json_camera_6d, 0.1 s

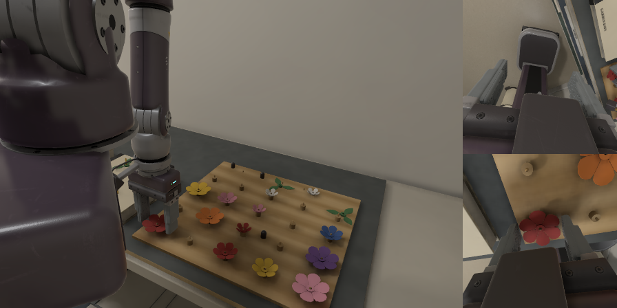R -155 139 662, -4 90 44, 88 24 -41, 63. L -480 -60 517, -4 90 44, 92 -14 36, 94. Base. Camera 469, 4 -90 -44
{"right": {"position": [-0.155, 0.139, 0.662], "rotation": [0.475, -0.368, 0.799, 0.879, 0.238, -0.413], "gripper": 0.063}, "left": {"position": [-0.480, -0.060, 0.517], "rotation": [-0.386, -0.422, 0.820, 0.922, -0.140, 0.362], "gripper": 0.094}, "base": [0.000, 0.000, 0.000]}

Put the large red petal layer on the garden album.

{"right": {"position": [-0.155, 0.139, 0.662], "rotation": [0.476, -0.375, 0.796, 0.879, 0.237, -0.414], "gripper": 0.058}, "left": {"position": [-0.480, -0.060, 0.517], "rotation": [-0.386, -0.423, 0.820, 0.922, -0.141, 0.361], "gripper": 0.094}, "base": [0.000, 0.000, 0.000]}
